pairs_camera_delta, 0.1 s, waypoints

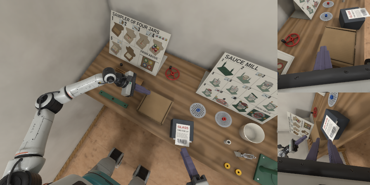R 223 296 630, -18 -66 73, 12 72 68, 28. L 54 0 755, 74 31 59, -14 94 -32, 0. Base. Camera 1624, -6 -33 -94

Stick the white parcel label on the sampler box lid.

R: position x=+9 y=+12 z=+17 rotation rx=-6.2 ry=-2.8 rz=+9.0 | L: position x=+0 y=-1 z=+1 | base forward=+0 left=+0 turn_left=+0.0
